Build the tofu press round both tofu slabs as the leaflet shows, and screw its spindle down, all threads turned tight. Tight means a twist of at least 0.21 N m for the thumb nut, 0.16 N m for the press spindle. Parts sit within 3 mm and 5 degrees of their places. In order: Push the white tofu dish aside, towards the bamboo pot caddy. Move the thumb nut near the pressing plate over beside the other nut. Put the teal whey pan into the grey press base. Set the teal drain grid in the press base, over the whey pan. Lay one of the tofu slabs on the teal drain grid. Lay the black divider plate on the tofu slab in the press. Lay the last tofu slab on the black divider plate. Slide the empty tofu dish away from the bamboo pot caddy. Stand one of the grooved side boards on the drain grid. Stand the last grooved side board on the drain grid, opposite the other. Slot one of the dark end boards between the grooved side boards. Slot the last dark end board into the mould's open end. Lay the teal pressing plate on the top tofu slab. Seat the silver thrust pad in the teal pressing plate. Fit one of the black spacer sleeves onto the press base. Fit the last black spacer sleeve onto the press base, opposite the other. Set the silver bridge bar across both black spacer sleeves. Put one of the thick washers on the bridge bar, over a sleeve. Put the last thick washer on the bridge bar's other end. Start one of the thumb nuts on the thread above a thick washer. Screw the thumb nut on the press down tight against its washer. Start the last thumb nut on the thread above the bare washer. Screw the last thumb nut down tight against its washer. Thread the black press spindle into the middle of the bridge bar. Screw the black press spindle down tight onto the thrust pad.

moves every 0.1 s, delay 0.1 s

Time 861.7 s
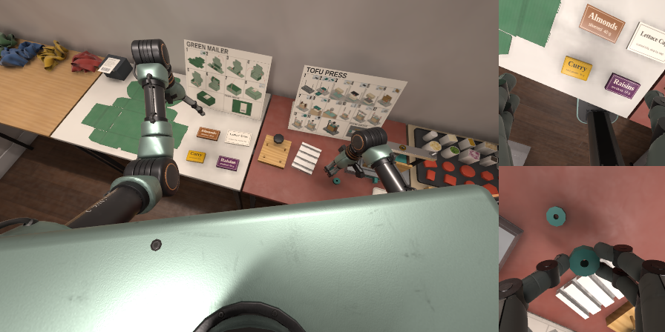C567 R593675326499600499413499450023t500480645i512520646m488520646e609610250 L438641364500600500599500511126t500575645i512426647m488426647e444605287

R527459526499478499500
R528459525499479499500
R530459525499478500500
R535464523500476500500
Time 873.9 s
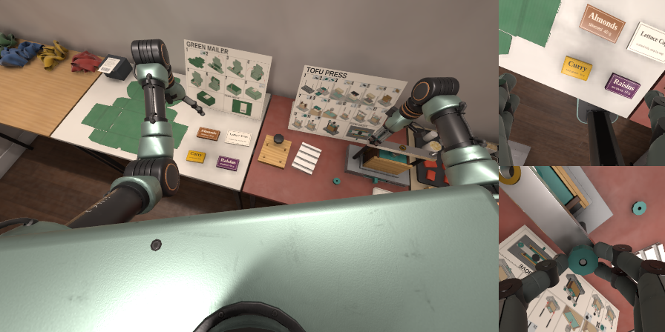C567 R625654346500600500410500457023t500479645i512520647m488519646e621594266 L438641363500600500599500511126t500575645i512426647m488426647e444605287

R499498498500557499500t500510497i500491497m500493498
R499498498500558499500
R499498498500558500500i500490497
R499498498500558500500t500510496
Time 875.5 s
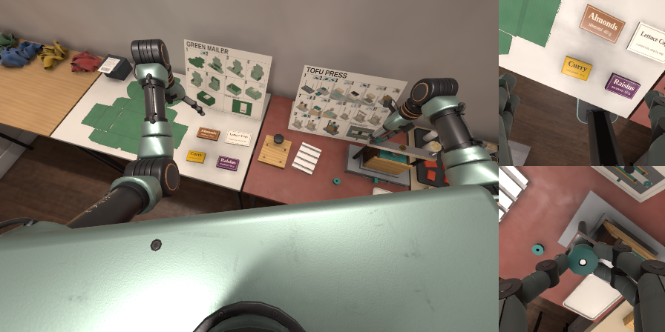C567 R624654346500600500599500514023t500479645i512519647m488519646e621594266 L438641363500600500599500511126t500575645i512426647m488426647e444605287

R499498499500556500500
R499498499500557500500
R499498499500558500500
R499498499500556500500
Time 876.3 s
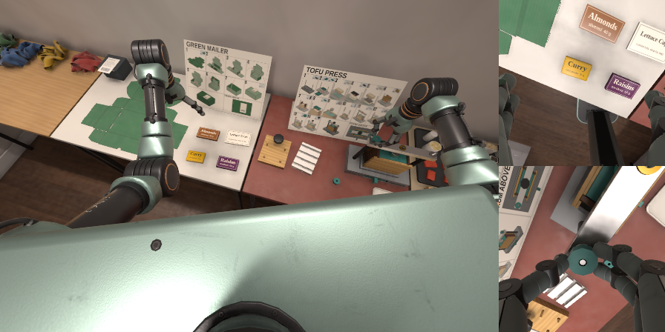C567 R624654346500600500525500403023t500479645i512519647m488519646e621594266 L438641363500600500599500511126t500575645i512426647m488426647e444605287

hold
hold
hold
Rt500505499i500495499m500496499
R499498499500497499500t500499500i500499500m500499500
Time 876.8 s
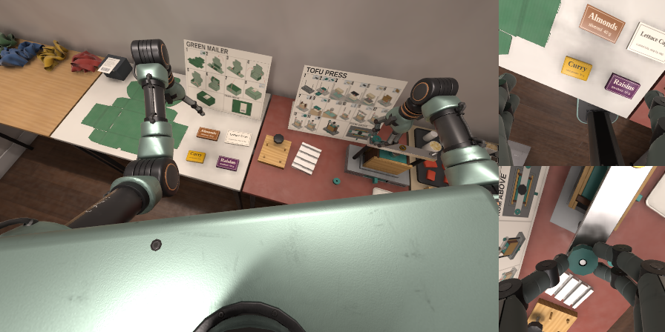C567 R624654346500600500524500403023t500479645i512519647m488519646e621594266 L438641363500600500599500511126t500575645i512426647m488426647e444605287

R499498499500493499500t500498500i500502500m500502500
R499499498501487500500t500497500i500503500m500503500
R499499499501475500500t500497500i500504500m500504500
R499499499500463500500t500497500m500504500
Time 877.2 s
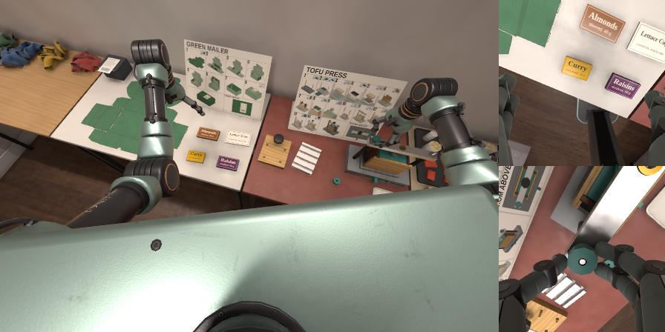C567 R625654346500600500545500411029t500476645i512522647m488521647e621594266 L438641363500600500599500511126t500575645i512426647m488426647e444605287

R498499498500453500500t500499500i500503500m500503500
R499498498500445500500m500502500
R499498498500443500500t500499500
R499498498500442500500m500501500
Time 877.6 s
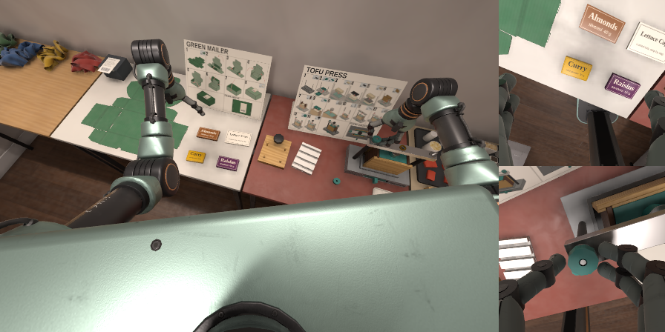C567 R624654346500600500594500466033t500475645i512525647m488524647e621594266 L438641363500600500599500511126t500575645i512426647m488426647e444605287

R499499497500441500500
R499499497500441500500
R499498498501442500500
R499498498501442500500
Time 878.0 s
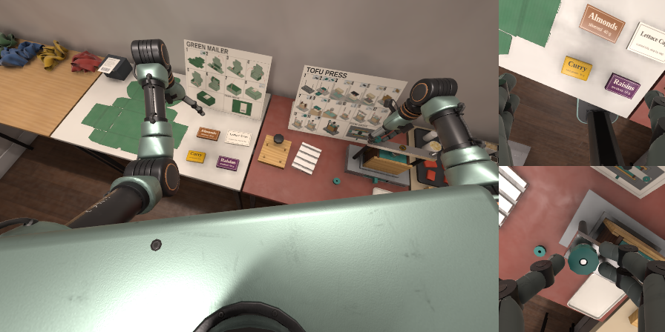C567 R624654346500600500586500552035t500474646i512525647m488525647e621594266 L438641363500600500599500511126t500575645i512426647m488426647e444605287

R500499498500443500500
R500499498500442500500
R499498498500442500500
R499498498500442500500
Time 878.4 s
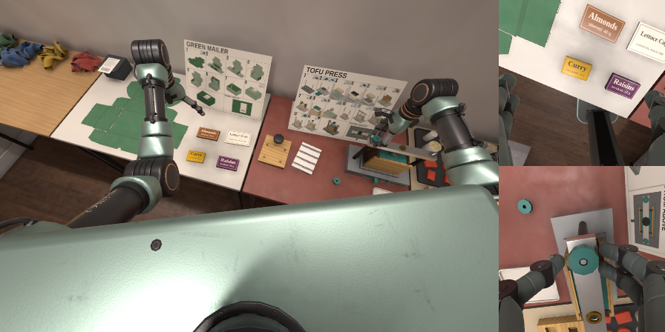C567 R624654346500600500517500599035t500474646i512525647m488525647e621594265 L438641363500600500599500511126t500575645i512426647m488426647e444605287

R500499499500441500500
R500499499500443500500
R500498499500443500500
R500498499500443500500
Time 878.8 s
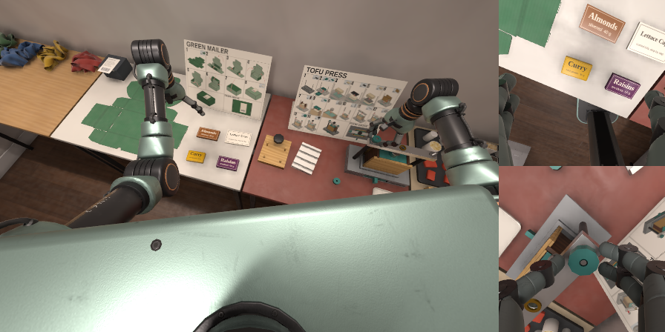C567 R625654346500600500436500577035t500474646i512525647m488525647e621594266 L438641363500600500599500511126t500575645i512426647m488426647e444605287

R499498499501442500500
R499499499501442500500
R500499499500442500500
R499499499500443500500
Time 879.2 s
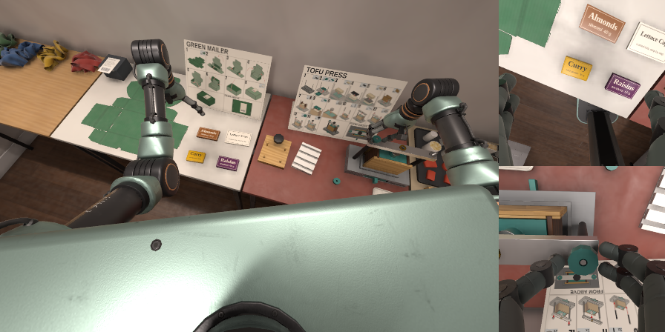C567 R625654346500600500400500499035t500474646i512525647m488525647e621594266 L438641363500600500599500511126t500575645i512426647m488426647e444605287

R498498499500443500500
R498498499501442500500
R499498499501442500500
R499499499500444499500
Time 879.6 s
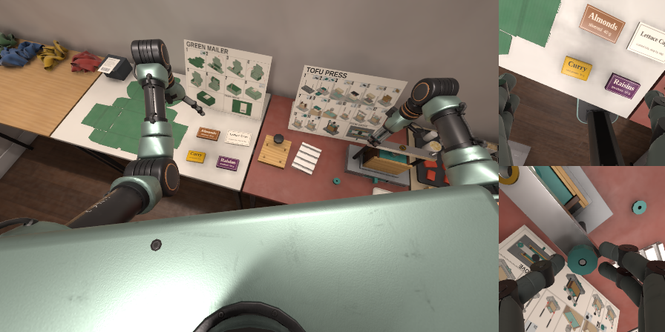C567 R625654346499600500436500424035t500474646i512525647m488525647e621594266 L438641363500600500599500511126t500575645i512426647m488426647e444605287

R499499499500454499500
R499498499500467500500
R499498499500483500500
R499498498500494500500
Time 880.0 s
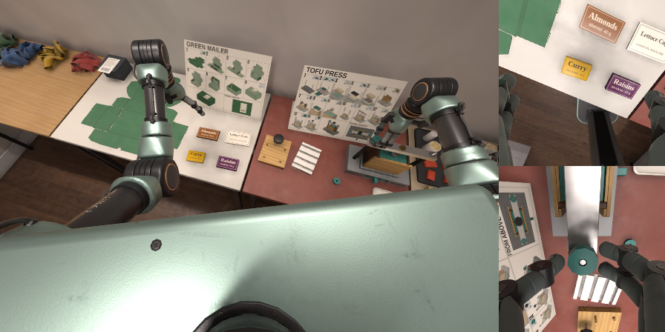C567 R625654346500600500481500402035t500474646i512525647m488525647e620594266 L438641363500600500599500511126t500575645i512426647m488426647e444605287

R499499498
hold
Rt500504500i500495500m500496500
R499498499501502500500t500505500i500494500m500495500
R499498499501504500500t500505500i500494500m500495500
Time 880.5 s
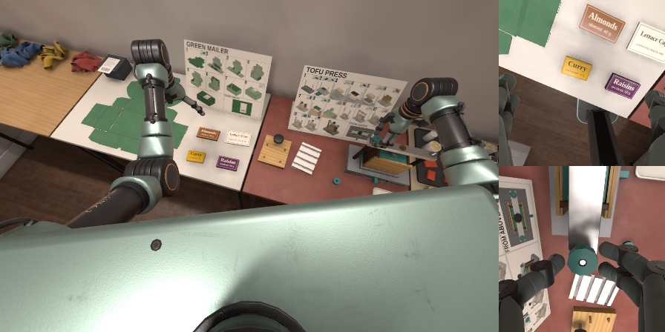C567 R625654346500600500482500402031t500475646i512524647m488523647e621594266 L438641363500600500599500511126t500575645i512426647m488426647e444605287

R499498498500510500500t500505500i500494499m500495500
R499499498500517500500t500505500i500494500m500499500
R500499498500528500500t500503499i500497499m500498499
R500499498500538500500t500506497i500495498m500495498
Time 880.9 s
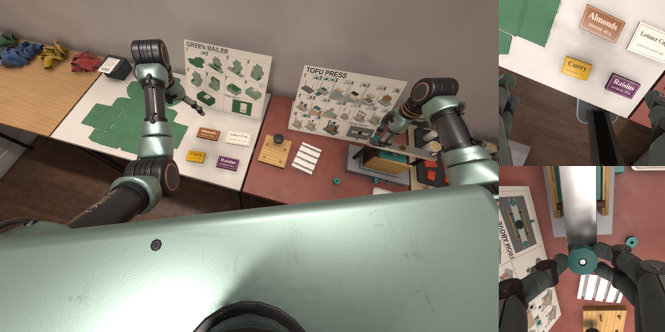C567 R625654346500600500463500407024t500479646i512519647m488521647e621594266 L438641363500600500599500511126t500575645i512426647m488426647e444605287

R500499498500548500500t500508497i500494498m500493498
R500499498500555500500i500493498m500493498
R499498498500557500500t500509497
R499498498500557500500t500509497i500492497m500492498
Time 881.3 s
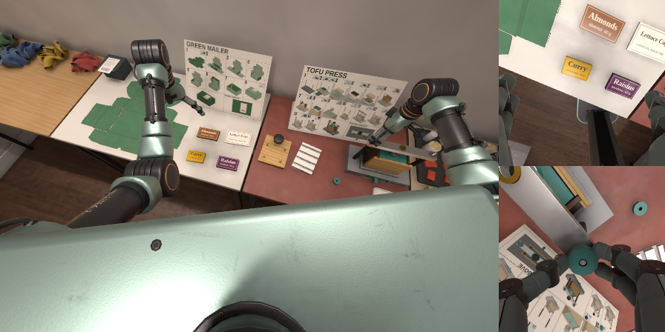C567 R625654346500600500410500456023t500480645i512518647m488520646e621594266 L438641363500600500599500511126t500575645i512426647m488426647e444605287

R499498498500558500500t500510496i500491497
R499498498500557500500t500511496m500491497
R499498498500557500500
R499498498500558500500
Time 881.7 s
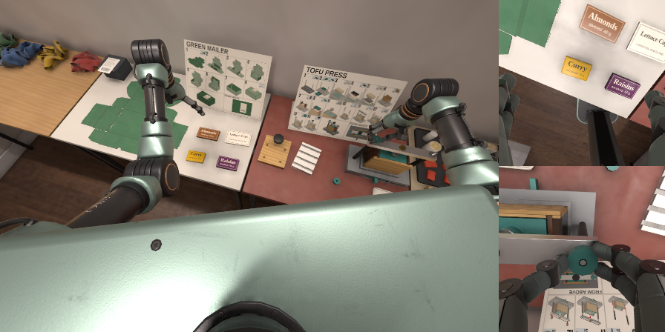C567 R625654346500600500408500539022t500480645i512518647m488519646e621594265 L438641363500600500599500511126t500575645i512426647m488426647e444605287

R499498498500558500500
R499498498500558500500
R499498498500557500500
R499498498500557500500
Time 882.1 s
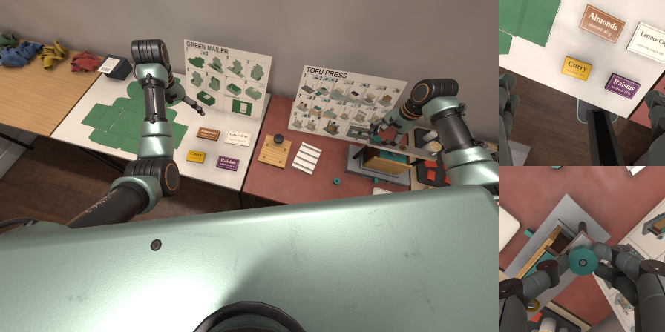C567 R625654346500600500470500595022t500480645i512518647m488519646e621594265 L438641363500600500599500511126t500575645i512426647m488426647e444605287

R499498498500558500500
R499498498500558500500
R499498498500558500500
R499498498500558500500
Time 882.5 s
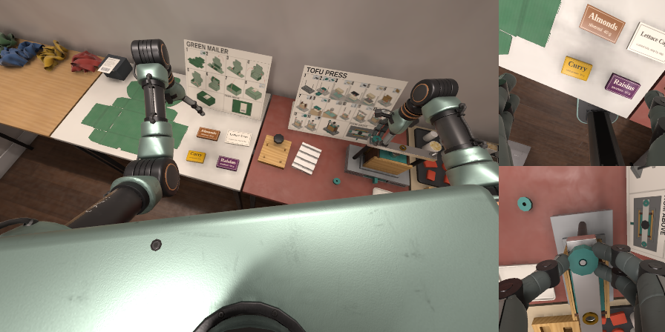C567 R625654346500600500554500584022t500480645i512518647m488519646e621594265 L438641363500600500599500511126t500575645i512426647m488426647e444605287

R499498498500556500500
R499498498500557500500
R499498498500557500500
R499498499500557500500
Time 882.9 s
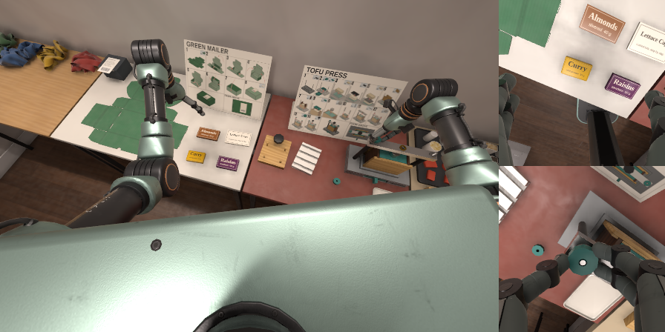C567 R624654346500600500599500514022t500480645i512518647m488519646e621594265 L438641363500600500599500511126t500575645i512426647m488426647e444605287

R499498499500557500500
R499498499500558500500
R499498498500557500500
R499498498500555500500
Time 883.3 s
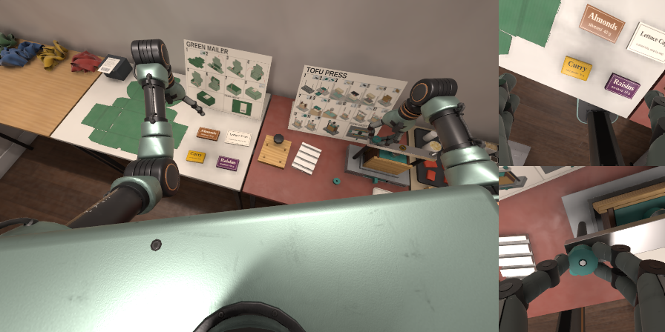C567 R624654346500600500575500434022t500480645i512518647m488519646e621594266 L438641363500600500599500511126t500575645i512426647m488426647e444605287

R499498499500545500500
R499498498500533500500
R499498498500518500500
R499498498500506500500
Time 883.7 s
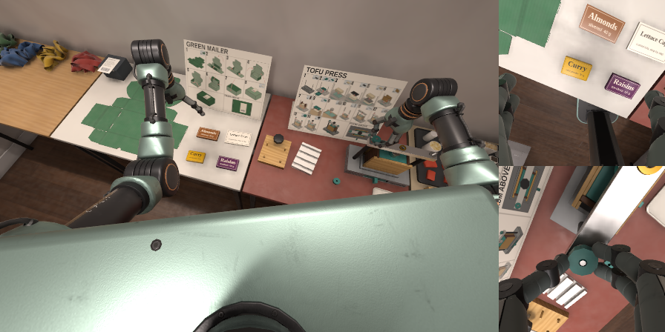C567 R624654346500600500525500403022t500480645i512518647m488519646e620594266 L438641363500600500599500511126t500575645i512426647m488426647e444605287

hold
hold
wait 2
R499498498500499500500t500506498i500496499m500496499
R499499498500497500500t500501500i500499500m500499500
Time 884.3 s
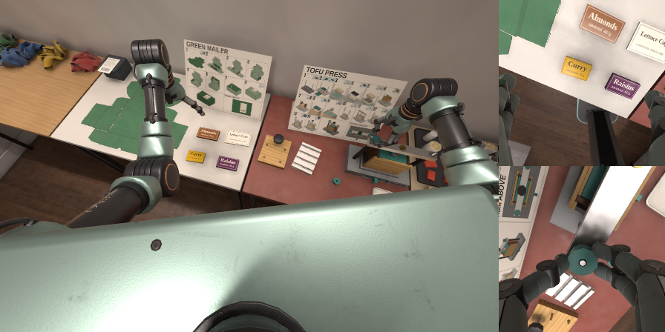C567 R624654346500600500523500403022t500480645i512518647m488519646e620594266 L438641363500600500599500511126t500575645i512426647m488426647e444605287

R499499499500493500500t500499500i500502500m500502500
R499498499500487500500t500497500i500503500m500503500
R498499498501475500500t500496500i500504500m500504500
R498499498501463500500m500504500
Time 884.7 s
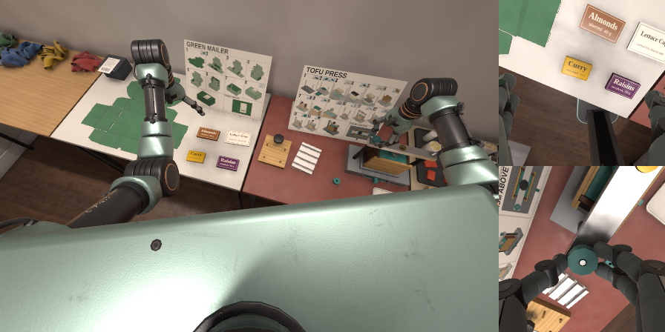C567 R624654346500600500538500408027t500477645i512521647m488522646e621594266 L438641363500600500599500511126t500575645i512426647m488426647e444605287

R499498498500452500500m500502500
R499498498500445500500i500503500m500501500
R499499498500443500500
R499499498501441500500m500501500
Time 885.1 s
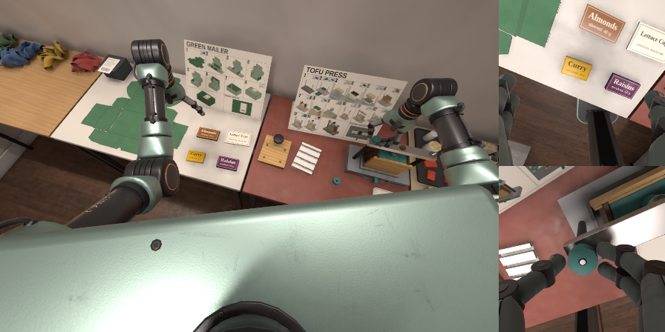C567 R624654346500600500590500457033t500475646i512524647m488524647e620594266 L438641363500600500599500511126t500575645i512426647m488426647e444605287

R499498498501442500500
R499498498500443500500t500499500
R499499498500442500500
R499499498500441500500
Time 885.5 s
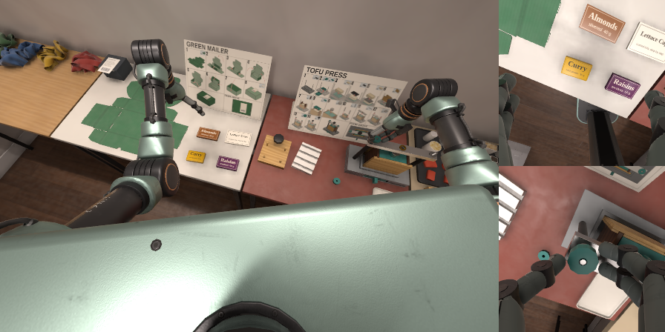C567 R624654346500600500591500541034t500474646i512525647m488525647e621594266 L438641363500600500599500511126t500575645i512426647m488426647e444605287

R500498498501443500500
R500498498501443500500
R500499498500441500500
R499499498500441500500
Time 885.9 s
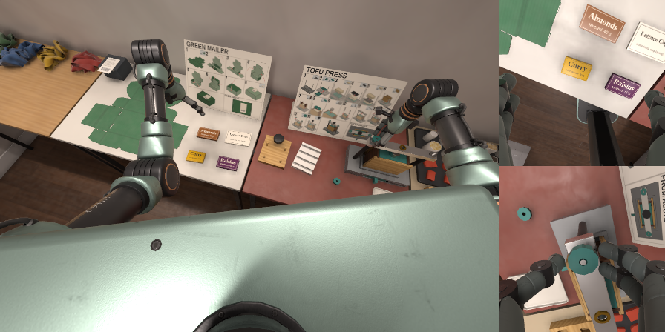C567 R625654346500600500528500596035t500474646i512525647m488525647e621594265 L438641363500600500599500511126t500575645i512426647m488426647e444605287

R499498499500442500500
R500498499500442500500
R500499499500443500500
R499499499501443500500
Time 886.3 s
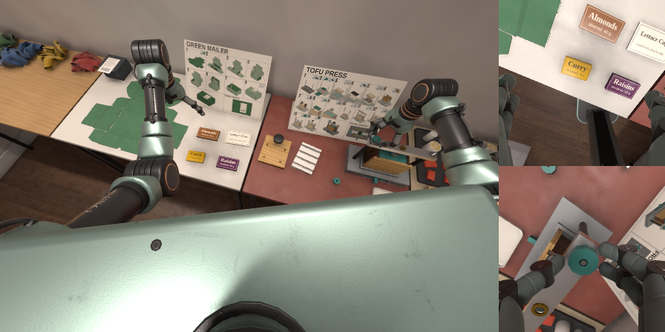C567 R625654346500600500444500583035t500474646i512525647m488525647e621594266 L438641363500600500599500511126t500575645i512426647m488426647e444605287

R499498499501442500500
R500498499500443500500
R500499499500443500500
R499499499500442500500
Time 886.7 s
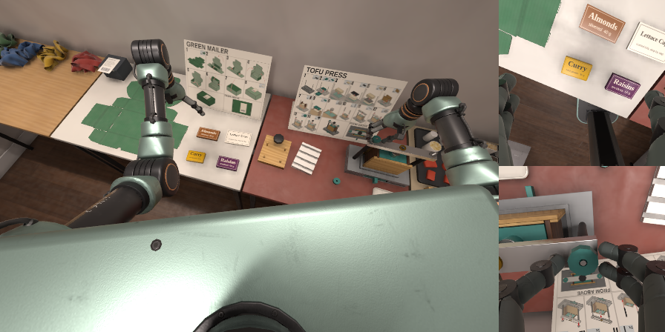C567 R625654346500600500401500511035t500474646i512525647m488525647e621594266 L438641363500600500599500511126t500575645i512426647m488426647e444605287

R498498499501441500500
R498498499501443500500
R499498499501442499500
R499499499500444499500
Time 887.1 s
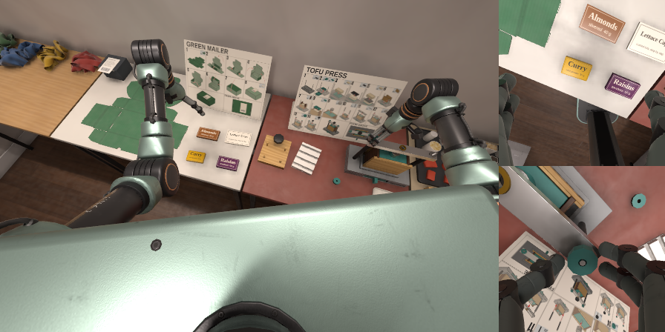C567 R625654346500600500428500431035t500474646i512525647m488525647e621594266 L438641363500600500599500511126t500575645i512426647m488426647e444605287

R499499499500455500500
R499498499500468500500
R499498499500482500500
R499498498500494500500
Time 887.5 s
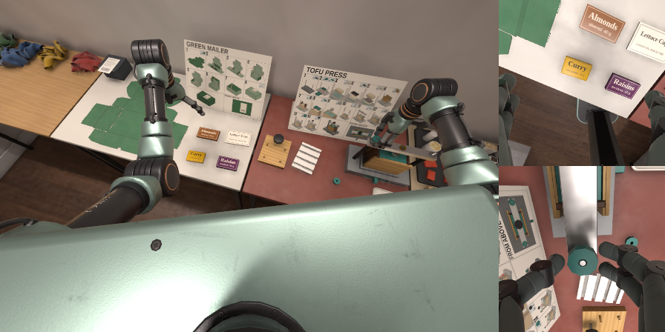C567 R625654346500600500480500402035t500474646i512525647m488525647e620595266 L438641363500600500599500511126t500575645i512426647m488426647e444605287

hold
hold
R499499499500502500500t500504500i500495500m500496500
R499499499500504500500t500505500i500494500m500495500
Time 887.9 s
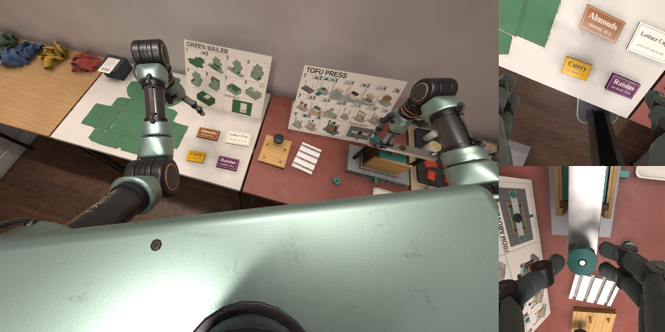C567 R625654346500600500482500402035t500474646i512525647m488525647e620594266 L438641363500600500599500511126t500575645i512426647m488426647e444605287

R499499499500510500500t500505500i500494500m500495500
R499498498500517500500t500505500i500494500m500495500
R499498498500527500500t500500499i500497500m500495500
R500498498500538499500t500503499i500497499m500498499
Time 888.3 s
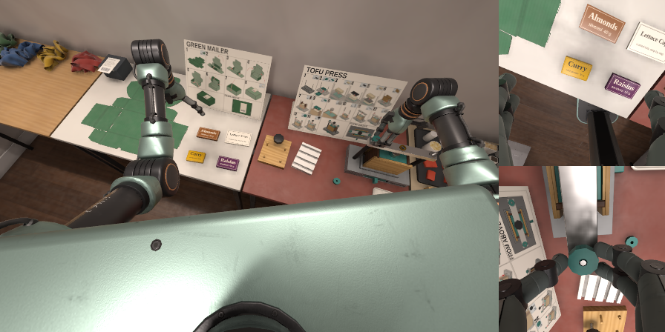C567 R625654346500600500463499407025t500478646i512519647m488521647e621594266 L438641363500600500599500511126t500575645i512426647m488426647e444605287

R500499498500548499500t500507497i500495498m500495498
R499499499501554500500t500512497i500493497m500492497
R499499499501556500500t500508498i500496498m500493498
R499498498500557500500i500495498m500493498
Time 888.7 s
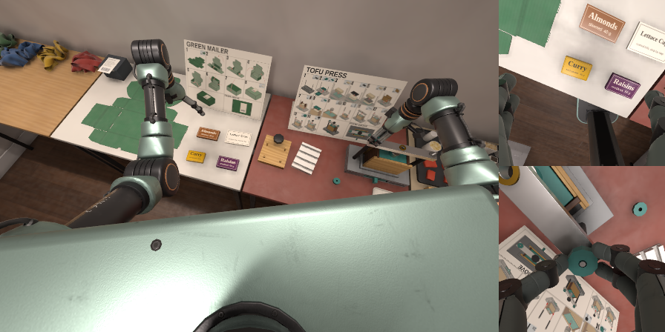C567 R625655346500600500410500456023t500480645i512518647m488521647e621594266 L438641363500600500599500511126t500575645i512426647m488426647e444605287

R499498498500558500500t500508497i500494498m500492497
R499499499500557500500t500509497i500493498m500491497
R499498498500557500500m500490497
R499498498500558500500
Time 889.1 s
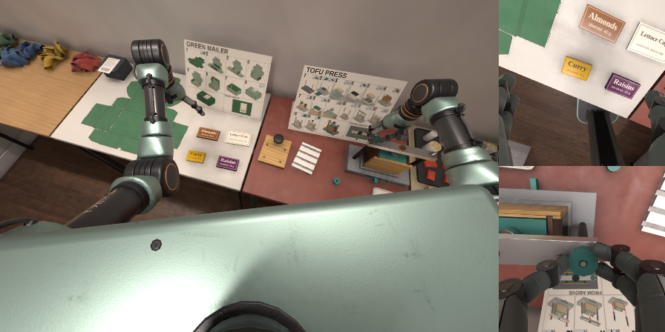C567 R625655346500600500408500539022t500480645i512518646m488520646e621594266 L438641363500600500599500511126t500575645i512426647m488426647e444605287

R500499498500559500500t500508497i500494498m500492497
R500498498500558500500t500509497m500491497
R499498498500558500500i500493498
R499499498500557500500m500490497
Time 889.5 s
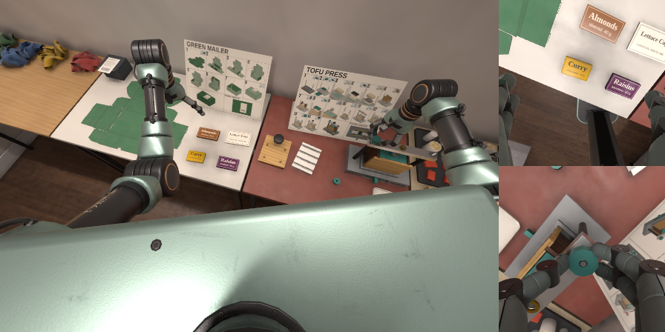C567 R625655345500600500471500596022t500480645i512518647m488521646e621594265 L438641363500600500599500511126t500575645i512426647m488426647e444605287

R500498498500557500500
R500498498500557500500
R499499498500557500500
R499499498500557500500
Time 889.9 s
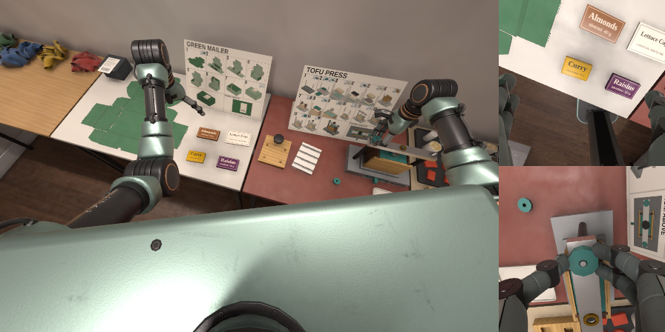C567 R624655346500600500553500585022t500480645i512518647m488520646e621594265 L438641363500600500599500511126t500575645i512426647m488426647e444605287

R499498498500558500500
R499498498500559500500
R499499498499558500500
R499499497499558500500
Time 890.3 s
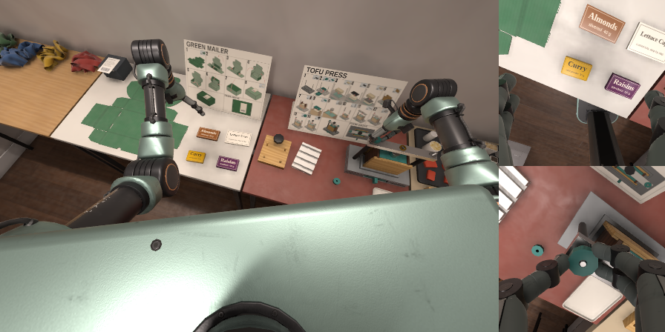C567 R624655346500600500599500515022t500480645i512518647m488520646e620595266 L438641363500600500599500511126t500575645i512426647m488426647e444605287

R499498497500558500500
R499498497500558500500
R499499498500557500500
R499499498500557500500
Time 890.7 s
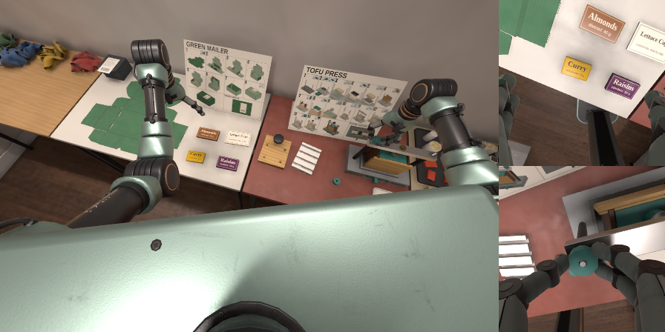C567 R624655346500600500576500435022t500480645i512517647m488520646e620594266 L438641363500600500599500511126t500575645i512426647m488426647e444605287

R499498498500547500500
R498498498500533500500
R498498498500517500500
R498498498500506500500
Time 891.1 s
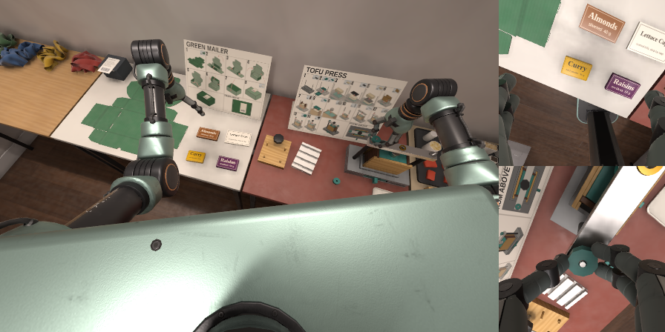C567 R625655346500600500525500403022t500480645i512517647m488520646e620594266 L438641363500600500599500511126t500575645i512426647m488426647e443605287

hold
hold
R498499498500498500500t500507498i500495499m500493498
R498499498500497500500t500502499i500498499m500498499
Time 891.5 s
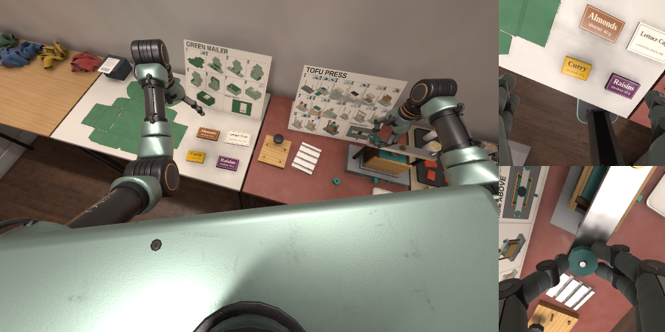C567 R625655346500600500523500403022t500480645i512517647m488520646e620594266 L438641363500600500599500511126t500575645i512426647m488426647e443605287

R498498498500493500500t500499500i500501500m500501500
R498499498500486500500t500498500i500502500m500502500
R498499498500474500500t500497500i500503500m500504500
R498499498500463500500t500496500i500504500m500504500
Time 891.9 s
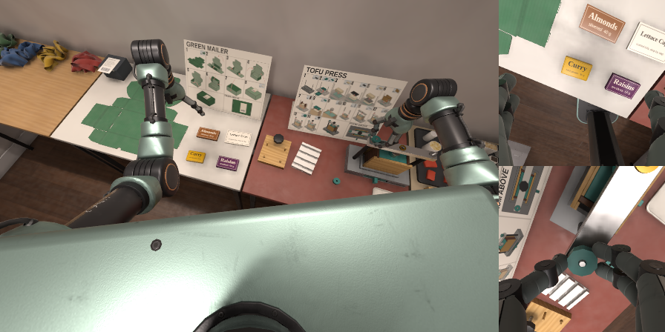C567 R624655346500600500538500407026t500477645i512519647m488522646e620595266 L438641363500600500599500511126t500575645i512426647m488426647e443605287

R498498498500452500500m500503500
R499498498500447500500t500499500m500501500
R499498498500445500500
R499499498500444500500i500502500
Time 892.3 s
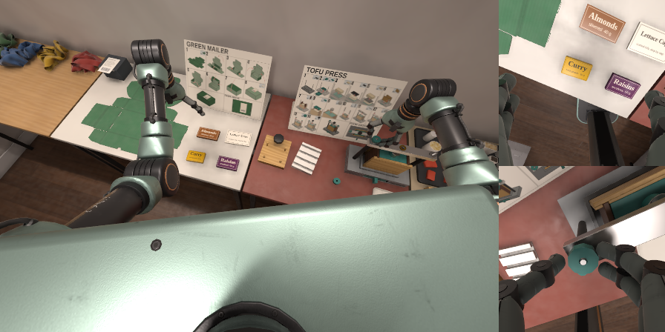C567 R624655346500600500590500456033t500474645i512523647m488525646e620595266 L438641363500600500599500511126t500575645i512426647m488426647e444605287

R499499498501445500500
R499498498501444500500
R500498498500444500500
R500499498500443500500
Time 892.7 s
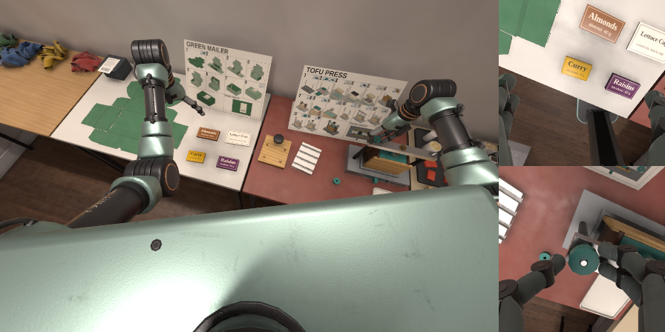C567 R624655346500600500593500537033t500474645i512525647m488525646e621594266 L438641363500600500599500511126t500575645i512426647m488426647e444605287

R499499498500443500500t500499500
R499498498500444500500
R500498498500444500500
R500499498500444500500
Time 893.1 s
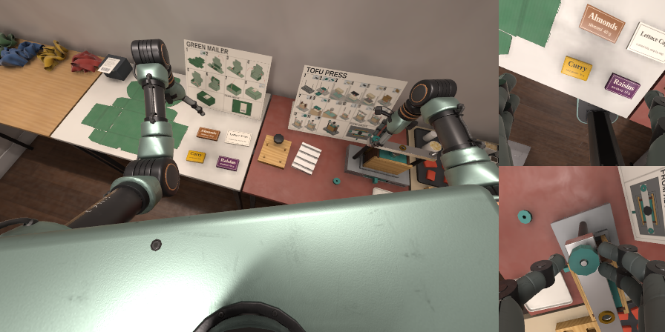C567 R624655345500600500533500594034t500474645i512525647m488525646e621594266 L438641363500600500599500511126t500575645i512426647m488426647e444605287

R500499498500445500500
R499499499501444500500
R500498499501445500500
R500498499500445500500
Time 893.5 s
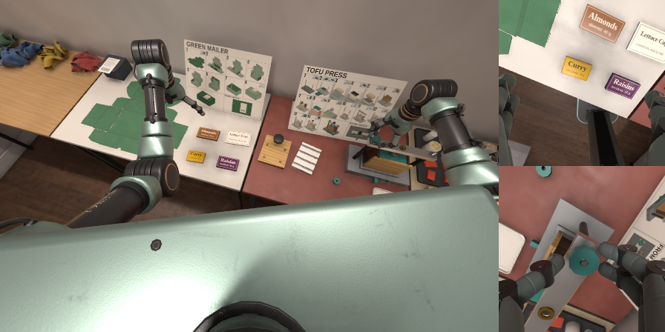C567 R625655346500600500453500588034t500473645i512525647m488525646e621594265 L438641363500600500599500511126t500575645i512426647m488426647e444605287

R500498499500443500500
R499499499500444500500
R499499499500447500500
R499499499500456500500
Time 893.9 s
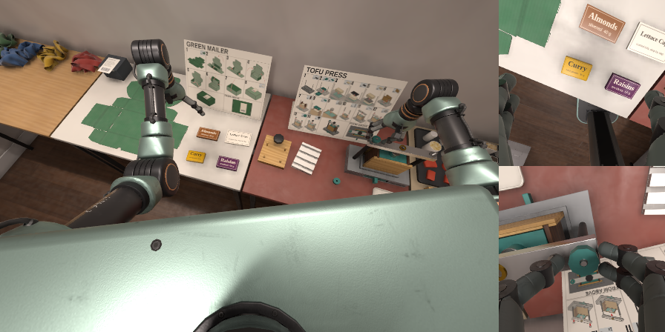C567 R625655346500600500403500523034t500473645i512525647m488525646e621594266 L438641363500600500599500511126t500575645i512426647m488426647e444605287

R499498499501469500500
R499498499501483500500
R499498498500495499500
hold
